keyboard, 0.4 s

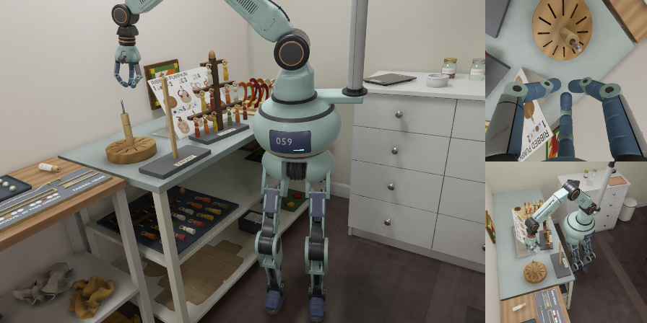R -454 248 1383, -17 98 8, -87 -18 46, 12, tips 0 -17 143, 10 6 142, -11 7 142. Base. Camera 1283, -3 40 92, 100 7 0

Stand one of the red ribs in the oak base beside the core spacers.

> d61 r26 w69 e2 l3 z18 thumb 0 -5 2 index 10 5 4 middle -9 5 4
